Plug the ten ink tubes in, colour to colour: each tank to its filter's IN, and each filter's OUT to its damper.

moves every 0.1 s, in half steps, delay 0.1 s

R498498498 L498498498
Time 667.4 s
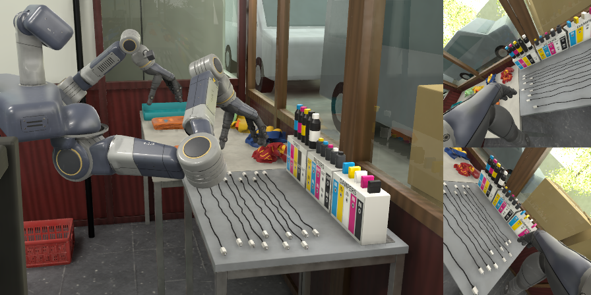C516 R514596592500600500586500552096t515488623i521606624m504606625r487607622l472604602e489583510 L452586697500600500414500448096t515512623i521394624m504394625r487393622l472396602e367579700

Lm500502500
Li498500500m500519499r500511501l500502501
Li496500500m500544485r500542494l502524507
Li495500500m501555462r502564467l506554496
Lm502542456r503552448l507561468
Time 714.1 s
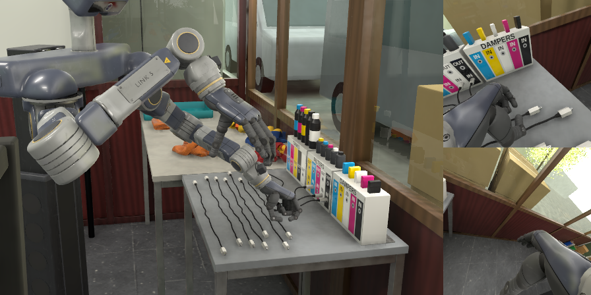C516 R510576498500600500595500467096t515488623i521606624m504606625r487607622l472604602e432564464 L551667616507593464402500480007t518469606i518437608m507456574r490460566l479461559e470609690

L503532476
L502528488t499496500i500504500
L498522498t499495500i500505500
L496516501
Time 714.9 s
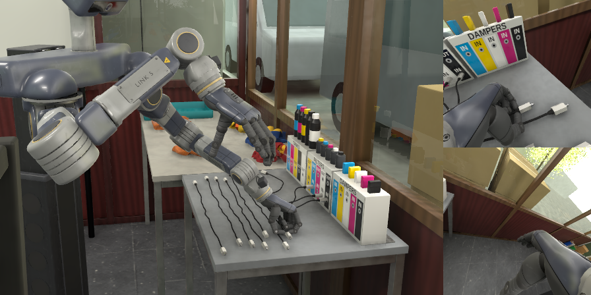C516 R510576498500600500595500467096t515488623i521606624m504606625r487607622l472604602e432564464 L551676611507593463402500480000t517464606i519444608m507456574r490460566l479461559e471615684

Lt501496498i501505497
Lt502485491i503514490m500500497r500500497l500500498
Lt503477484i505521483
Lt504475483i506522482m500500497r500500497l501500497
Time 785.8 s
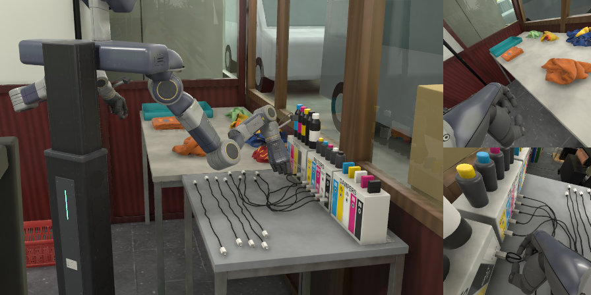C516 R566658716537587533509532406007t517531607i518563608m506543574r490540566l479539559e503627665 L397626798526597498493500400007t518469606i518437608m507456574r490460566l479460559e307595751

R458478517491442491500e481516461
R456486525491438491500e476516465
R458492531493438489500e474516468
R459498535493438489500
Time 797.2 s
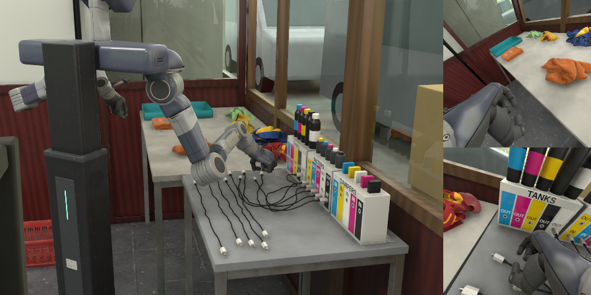C516 R544667740500593537600500500008t517531606i518563608m506544574r490540566l479539560e491634647 L397626798526597498493500400007t518469606i518437608m507456574r490460566l479460559e307595751

hold
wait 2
R501500496
hold
hold
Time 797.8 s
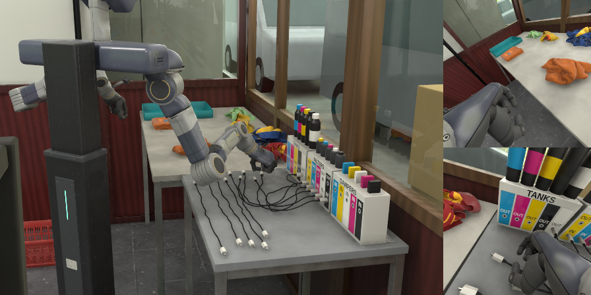C516 R544667739500593537600500500008t517531606i518563608m506544574r490540566l479539560e491634647 L397626798526597498493500400007t518469606i518437608m507456574r490460566l479460559e307595751

hold
R498498502500504500500
R496498503500508500500
R494498503500508500500
R496498503500508500500
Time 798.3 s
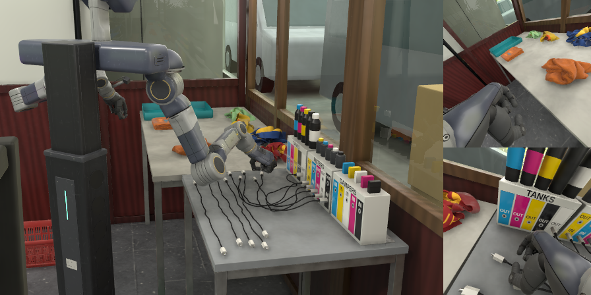C516 R544667740500593537600500498008t517531606i518563608m506544574r490540566l479539560e491634648 L397626798526597498493500400007t518469606i518437608m507456574r490460566l479460559e307595751

R498500502
R500500500500502500500
hold
hold
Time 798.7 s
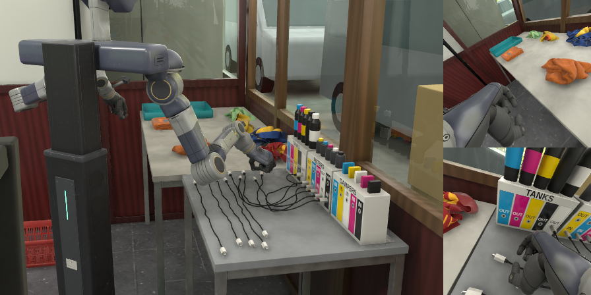C516 R543667741502593537600501494008t517531606i518563608m506544574r490540566l479539560e491634649 L397626798526597498493500400007t518469606i518437608m507456574r490460566l479460559e307595751

R498500498
hold
R500502502
R500514516500502498500
R500526528
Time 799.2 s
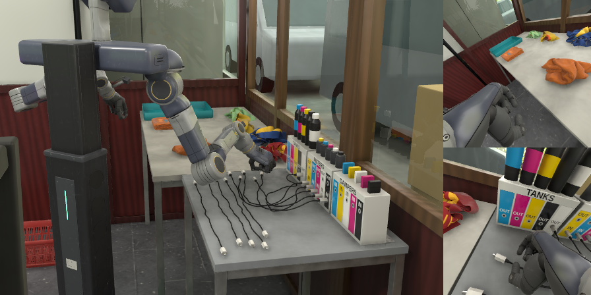C516 R543668741502593537600500494008t517531606i518563608m506544574r490540566l479539560e491634649 L397626798526597498493500400007t518469606i518437608m507456574r490460566l479460559e307595751

R501530522
R501528508t500504500i500496500
R498522500502500500500t500505500i500495500
R498518498i501495500
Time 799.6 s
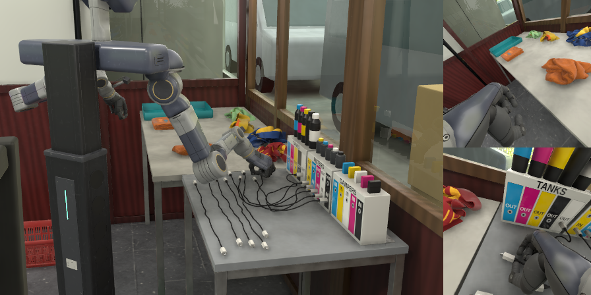C516 R543674746503593537600500493007t517531606i518562608m506544574r490540566l479539560e492634653 L397626798526597498493500400007t518469606i518437608m507456574r490460566l479460559e307595751

Ri501495500
Ri501495500
Rt500501500i500495500
hold
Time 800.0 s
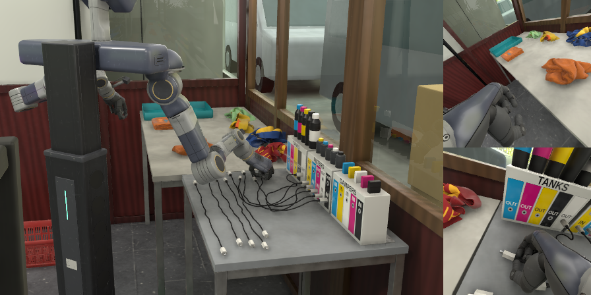C516 R543676746503593538600500493000t517536606i519556608m506544574r490540566l479539560e491635653 L397626798526597498493500400007t518469606i518437608m507456574r490460566l479460559e307595751

Rt501507496i501492495m500500499r500500498l500500499
Rt503518489i504482487m500500497r500500497l501500497
Rt504525482i506477480
Rt504524483i506478482m500500497r500500497l501501497
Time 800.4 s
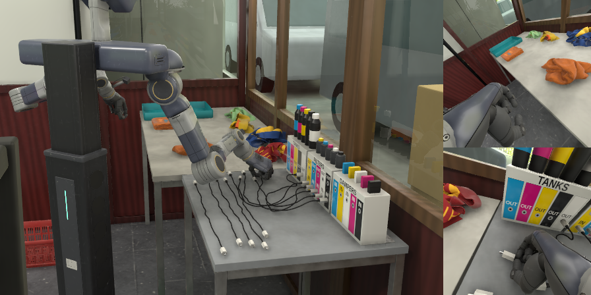C516 R543676746503593538600500493000t518537605i519553607m507544572r490540564l479539558e491635653 L397626798526597498493500400007t518469606i518437608m507456574r490460566l479460559e307595751

R500496498t504522486i505480485m500500497r500500497l501501497
R500482498t503518489i504483488m500500497e512494500
R501464496500504500500t502514492i503486492m500500497r500500497l500500498e516492502
R501442494502518500500t502512494i503489493m500500497l500500498e518492514
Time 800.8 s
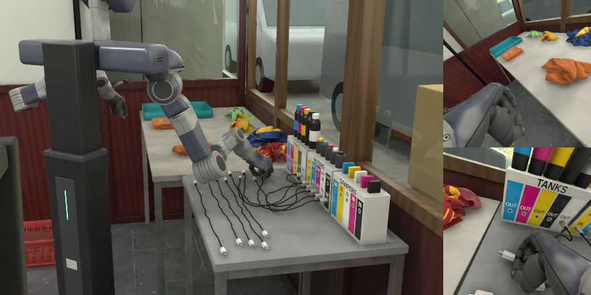C516 R543674746503593537600500493000t517538605i519552607m507544568r490540561l479540555e492634653 L397626798526597498493500400007t518469606i518437608m507456574r490460566l479460559e307595751

R501424490504534502500m500500497r500501497l500500498e523488527
R503418480503548504500t502513493i503487492m500500497r500501497l500501498e527484538
R506420472501556504500t502516491i503485490m500500497l500501498e530482546
R509436465501560504500t503519488i504483487m500501498r499501498e526482546
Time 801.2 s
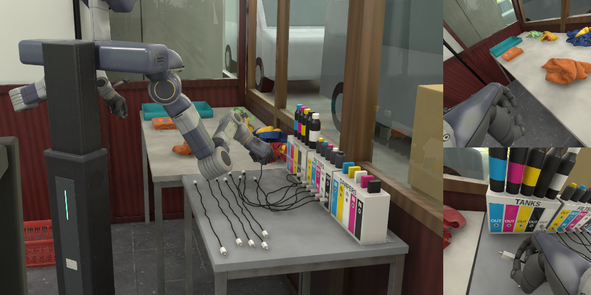C516 R544658742512592537594502465000t517537606i519552608m507544565r490541557l479540552e496632657 L397626798526597498493500400007t518469606i518437608m507456574r490460566l479460559e307595751

R511452461503560504500t504521486i505481485l500501499e521482541
R513472459503560504500t504523484i505479483m500501499r499502499e515486536
R518488458503560504500t505525482i506477481e512488534
R524506459503558506500
